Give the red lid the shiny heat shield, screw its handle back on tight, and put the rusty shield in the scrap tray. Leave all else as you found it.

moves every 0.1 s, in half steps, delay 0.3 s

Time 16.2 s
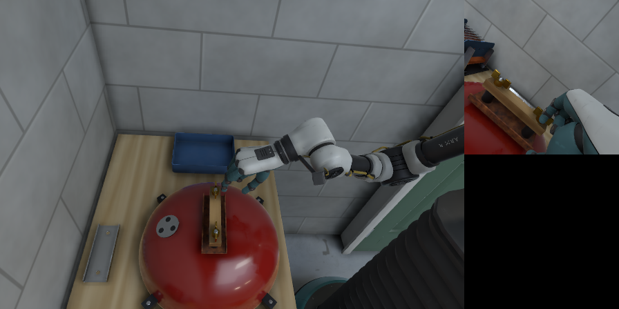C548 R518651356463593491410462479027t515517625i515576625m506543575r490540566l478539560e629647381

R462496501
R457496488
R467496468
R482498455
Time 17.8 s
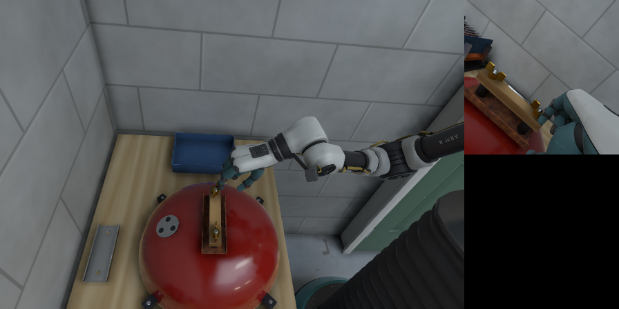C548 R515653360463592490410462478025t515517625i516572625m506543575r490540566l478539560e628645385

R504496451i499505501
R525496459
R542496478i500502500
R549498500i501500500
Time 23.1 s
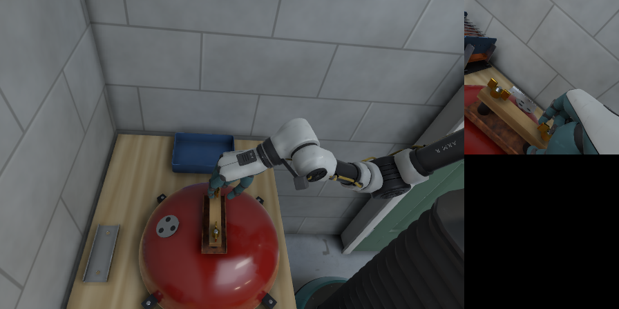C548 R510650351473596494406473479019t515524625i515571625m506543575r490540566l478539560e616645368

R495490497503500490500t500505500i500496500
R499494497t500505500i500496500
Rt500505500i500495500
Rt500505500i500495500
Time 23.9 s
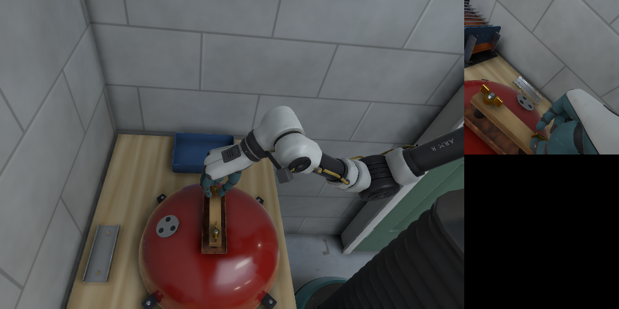C548 R506648351489599497403488479002t515535625i516562625m506543575r490540566l478539560e605640363

Rt500502499
Rt500506498i501495498m500500499r500500499
Rt500511496i501491496m500500497r500500497l501500497
R503494499
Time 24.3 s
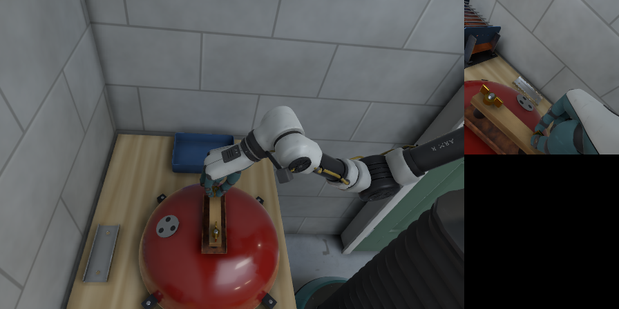C548 R506648351489599497403488479000t515539625i516557626m506543575r490540566l478539560e605640363

R503484499t500507498i500496499m500500497r500500497
R503474499t500506498m500500497r500500497l500500498
R503464499i501495498m500500497l500500498
R505466503t499508497i501493497m500500497r500500497l500500498
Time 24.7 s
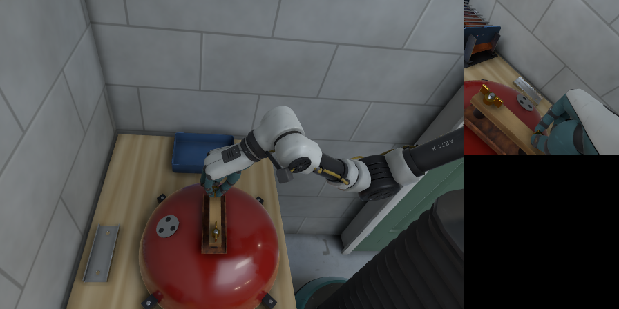C548 R506648351489599497403488479000t516540625i516556625m506544572r490540564l479539557e605640363

R521476521500506504500t500507498m500500497r500501498l501501498
R538494545501512512500t500507497i501494498m500500497r500501498
R555522565501518521500t500508497i501493498m500500497r500501498l500501498
R562544573501522525500t501509496i502492497m500500497r500501498
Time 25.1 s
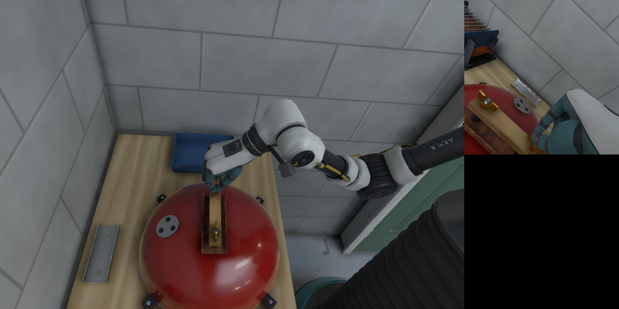C548 R506643351488599497403488479000t516543624i516554625m506544569r490540561l479539555e603639363

R564558574500524527500t501510497i502491497r500501498l500501498
R561560570501526525500m500501498
R559564567501528521500t500506498i500494498m500501498r500501498l500501498
R557566566499530515500t500501499i500498499m500501499r499501499l500500499
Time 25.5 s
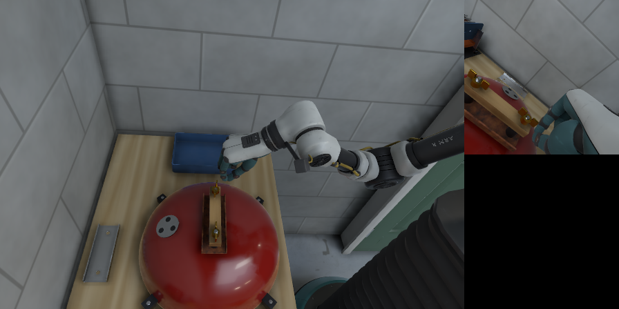C548 R515646362477597500403477489000t515544623i517554625m506544565r490541558l479541553e618644377

R554570567497532505500i500498499m500499502r499501501l500499501
R553572569495532497500m500499503r500500503l501499503
R550572567494532490500m500499503
R548572566493530483500m500500502r500499502
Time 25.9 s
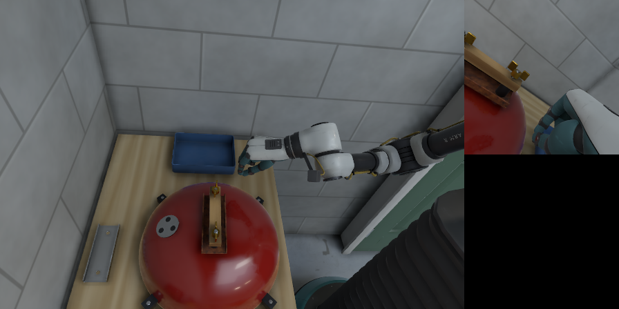C548 R526658376463593506408463507000t515543624i517554625m506545563r490542556l478542551e641646391

R544572564491528478500m500500502l500500501
R541574562490526475500t500500501i500499501m500500508r500498507l500498506
R536572553492522476500
R532568545494518479500i500497500
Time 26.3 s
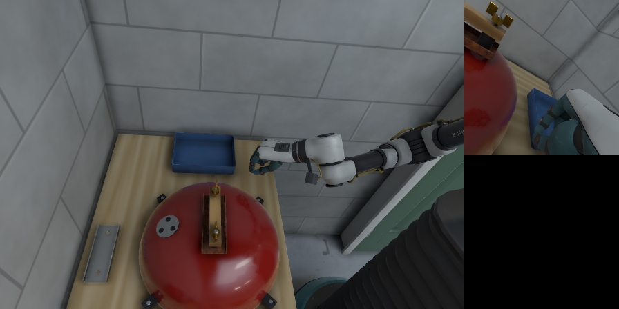C548 R537673390470595509409468528000t515542624i517555625m506544566r490542559l479541554e651642399

R523558529495512487500t500503499i500496499m500500501r500500501
R514548518497508492500t501508497i501492497m500500498r500501498l500501499
R505538507i501494498m500500497r500500497l501500497
R500528500t500505499i501496499m500500497r500500497l501500497
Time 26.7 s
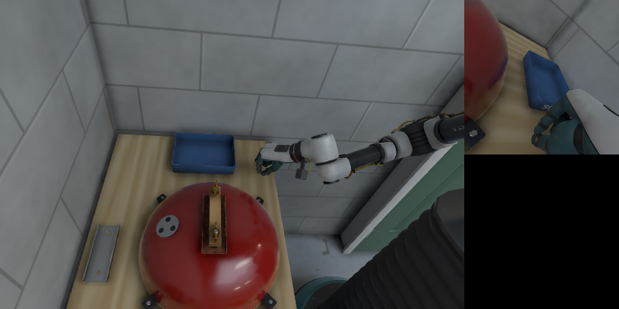C548 R545688401486599506411484544000t515541625i517554626m506544574r490540566l479539559e653639403

Rm500500497r500500497l501500497
R499504497t500504499m500500497
Rr500501498l500501499
Rl500501499
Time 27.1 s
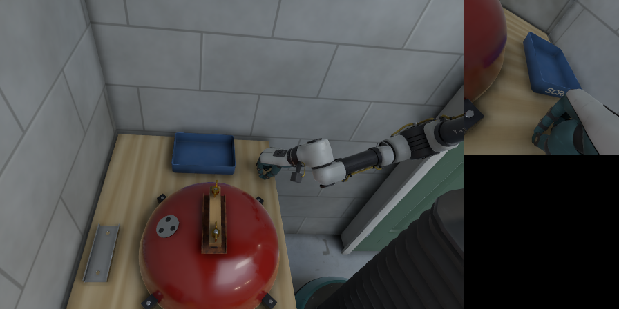C548 R547697404489599505413488547000t515542624i517554626m506544571r490540563l479539557e653641401

Rm500500499
hold
hold
R499496497t500504498
R498496499
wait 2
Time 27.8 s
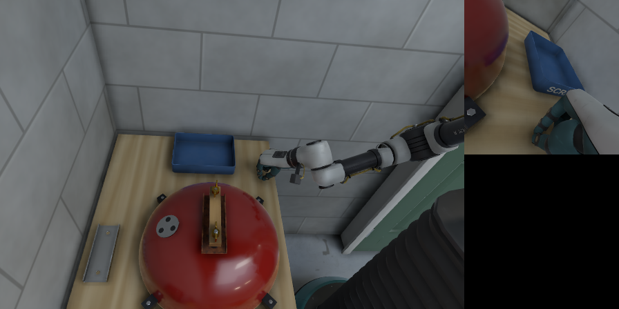C548 R547698404489599505412488547000t515542624i517554626m506544568r490541561l479540555e653641400

hold
R499474493501498503500t500501499i500499499m500500501
R495448487502496505500t500491501i499509501m500500503r500500502l500500502
R486424469505488513500t500479500i498520500m500500505r500501503l500498503
R478416454507482521500t500477500i498522500m500500505r499501504
R472412439510476525500r500500502l500499503
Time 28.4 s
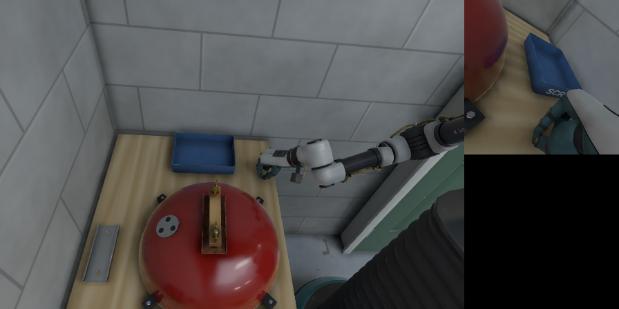C548 R547695403488599506412487546000t515541624i517554626m506544568r490541561l479540555e653641401

R468414433511472523500r500500502
R464416429511468519500r500499501
R460418427509466513500r500499501
R457418425507464508500
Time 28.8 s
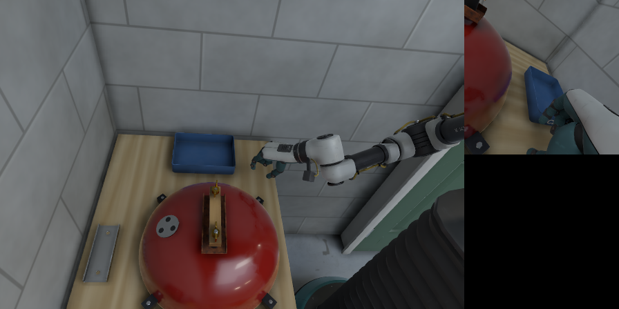C548 R542679394474596508410472533026t515519624i515576626m506544574r490541565l478538559e655639403

R457420423505464504500
R456420422502464501500i500499500
R456422422499464497500
R456426422496466498500
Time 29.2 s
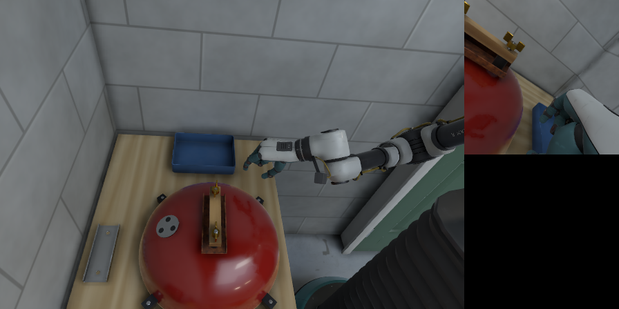C548 R533663380464593507407464510028t515517624i515577626m506544574r490540566l478539559e650642398

R457432423494470499500
R461446430495478502500
R466460439496482503500
R476486455496488503500
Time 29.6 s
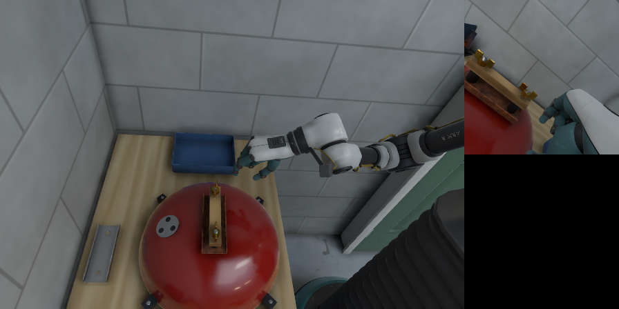C548 R524648365464593498407464488028t515517624i515576626m506544574r490540566l478539559e636645391

R485502471499492502500
R495508484
hold
hold
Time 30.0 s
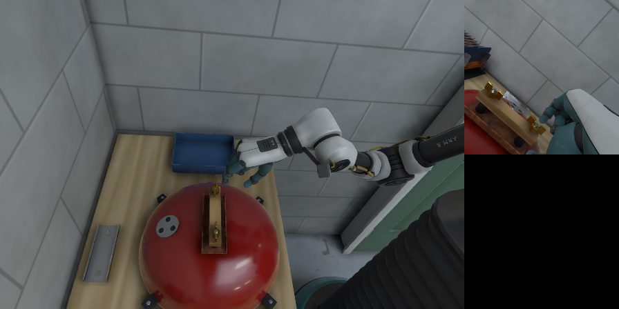C548 R518643354464593491410463479028t515517624i515576626m506544574r490540566l478539559e625646380

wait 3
R504496500
hold
R503498499
hold
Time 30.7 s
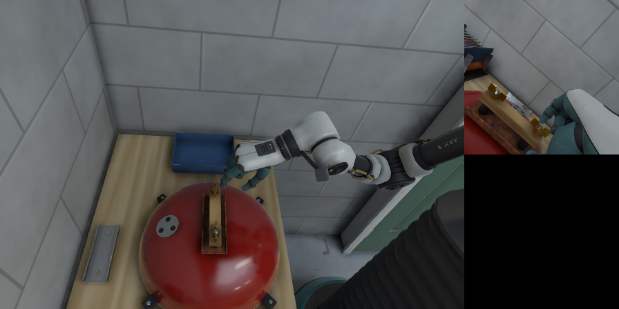C548 R517644353464593491410462478028t515517624i515576626m506544574r490540566l478539559e624647377

hold
hold
R503508499499500502500
R504518502
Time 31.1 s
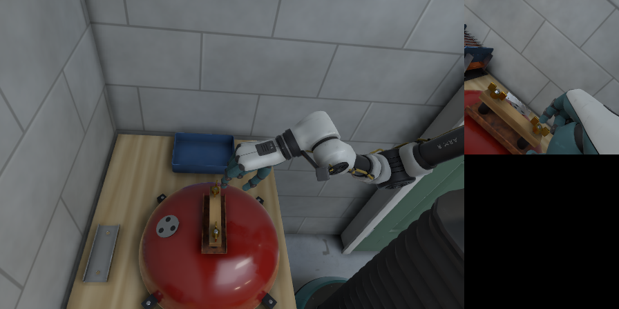C548 R518644354464593491410462478028t515517624i515576626m506544574r490540566l478539559e625647377

R505528507
R506530514
R501528521
R492518525
R483508525
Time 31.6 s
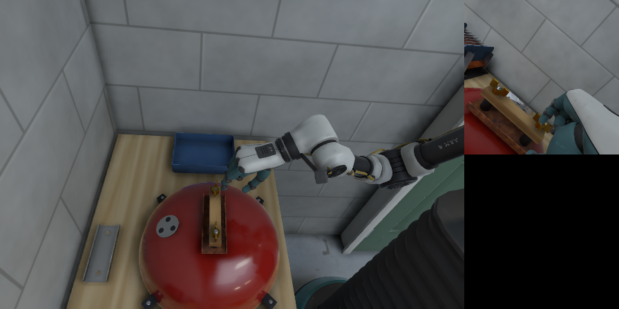C548 R518647354463592491410462478028t515517624i515576626m506544574r490540566l478539559e627647378

R475502519
R463496507
R458498495
R457502479t500501500i498509500
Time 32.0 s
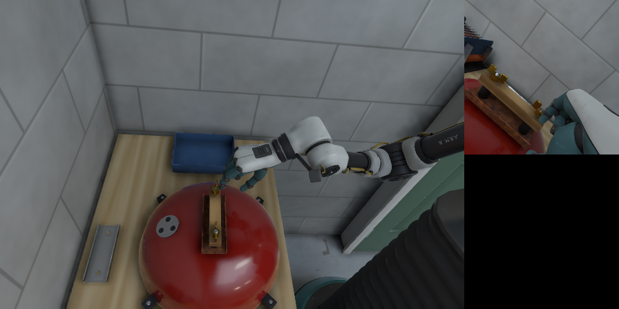C548 R517652359463592491410462478028t515517624i515576626m506544574r490540566l478539559e629646384

R465506463i497518502
R484510452i497527503
R504512451i497533504
R521514461i497539505
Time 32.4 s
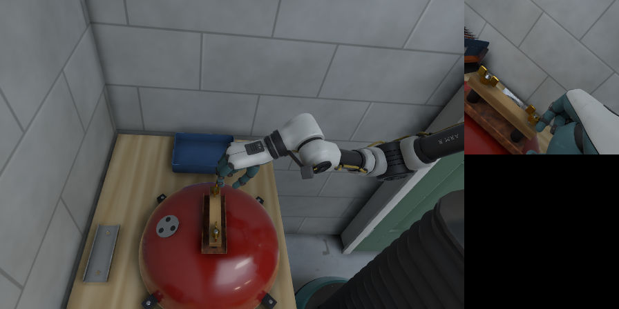C548 R512650359462592491411461478018t515517624i517556622m506544574r490540566l478539559e623645382

R533512483i497540504
R531506515
R529496536i500493500
R508494546i501483501
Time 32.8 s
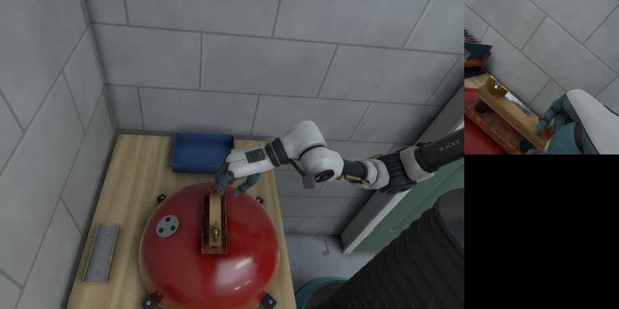C548 R513650352462592490411461479023t515518624i516569624m506544574r490540566l478539559e624648372

R489496541i500481501
R467502526i499482500
R456506503501500498500i500485499
R457498474i500496499
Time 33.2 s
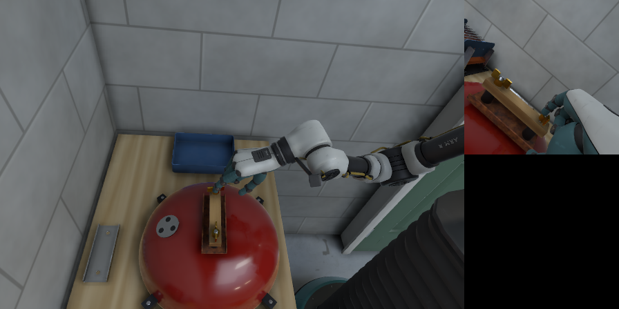C548 R516651356462592490411461478034t515518624i516590625m506544574r490540566l478539559e628647382

R471496459i500502500
R495496455
R512496461i500503501
R520496472i500502500
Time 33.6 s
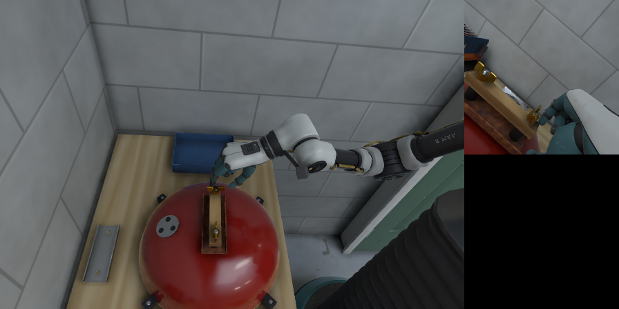C548 R509652359463592490410462478025t515518624i515572625m506544574r490540566l478539559e622645381

R521496484i501501500
R517498493
R513498495i501498500
hold
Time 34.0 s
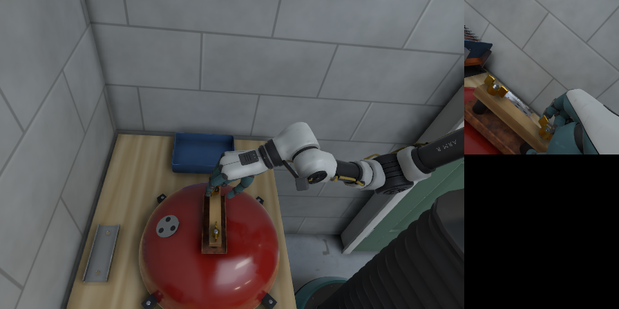C548 R510652352463592491410461478027t515518624i514577626m506544574r490540566l478539559e622647372

hold
hold
hold
R496492498503502495500t501504500i500495500
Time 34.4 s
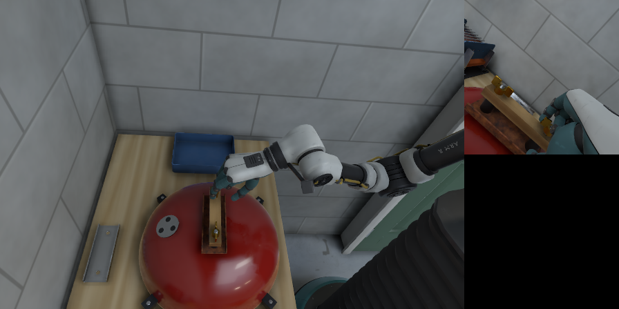C548 R512652351463592491410462478027t515518624i515576625m506544574r490540566l478539559e624648372

R490488497503502488500
R487484496504502482500t500504500i499495500
R483484494506502478500t500503500i500495500
R482482496507504477500t500503500i500495500
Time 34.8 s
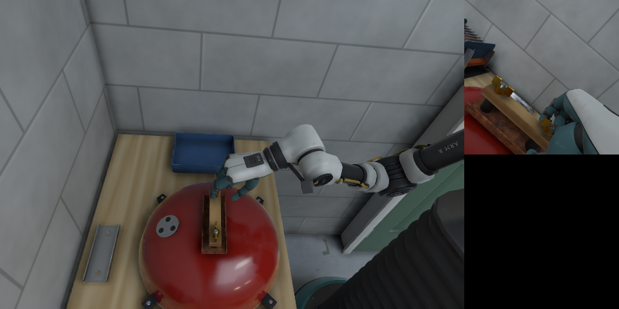C548 R512652351464593491410463478026t515519624i515575625m506544574r490540566l478539559e623648371

R482482496507504477500t500503500i500494500
R487484496505504480500t500503500i500495500
R488486497503502484500t500503500i500495500
R495488497503502490500t500503500i501494500
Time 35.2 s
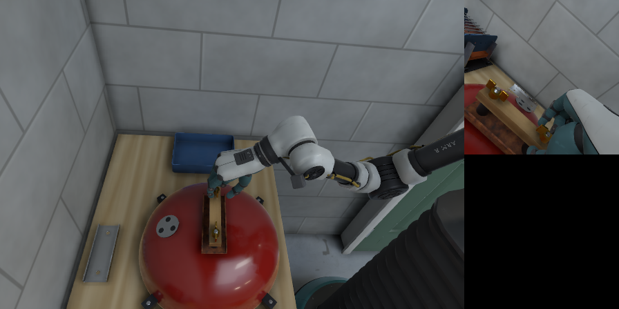C548 R509649351477597495405476479018t515523624i515569626m506544574r490540566l478539559e613644367

Rt500498500i501494500
Ri501494500
Ri500494500
Ri500494500
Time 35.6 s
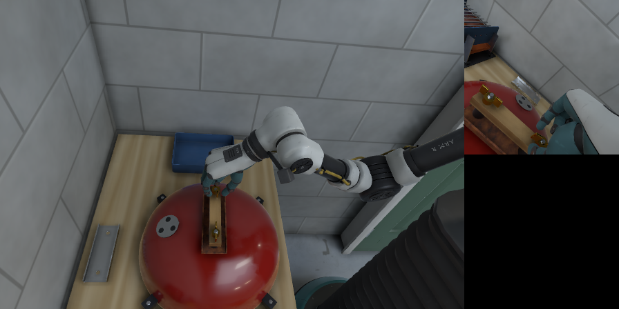C548 R506647351488599498403488480012t515527624i516562626m506544574r490540566l478539559e605640363

Ri501494499
Rt500504500i501496499
Rt500509499i501493497m500500498r500500498l501501499
Rt500506500i500499500m500500501r500500501l501500500
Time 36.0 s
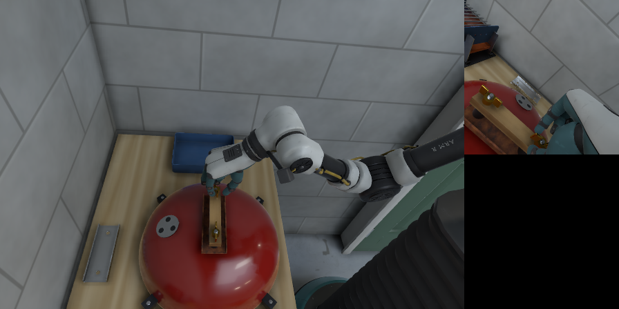C548 R507647351488599498403488481011t515524624i516555626m506544574r490540566l478539559e605640363

Rt500505501m500500501r500500501
Rt500503501l500500501
Rt500505500
R503486499t500507500
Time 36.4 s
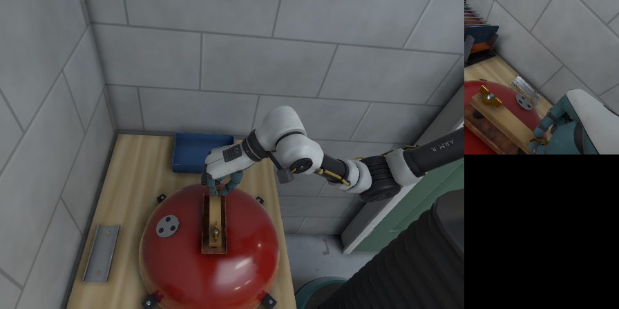C548 R507647351488599498403488480001t515530624i517549624m506544573r490540565l479539559e605640363

R503476499t500507500
R503468499t500503499i500497499
R504468497t500506497i501492497m500500498r500500498l500500498
R504478497t501509496i502487495m500500497r500500497
